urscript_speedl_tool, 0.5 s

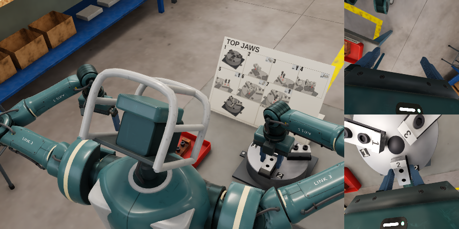R 229 952 764, 0 100 1, 82 0 -58, 42. L -328 901 935, 0 100 -1, -92 0 39, 110. Base. Camera 1054, -6 68 73, 100 9 0

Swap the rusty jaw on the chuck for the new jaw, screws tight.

speedl(in_tool([-0.006, -0.057, -0.062, 0.00, 0.00, -0.01]), a=5) # right
rq_move(195) # right
speedl(in_tool([0.000, 0.000, 0.000, 0.00, 0.00, 0.00]), a=5) # left
rq_move(0) # left
set_base([0.000, 0.000, 0.000])
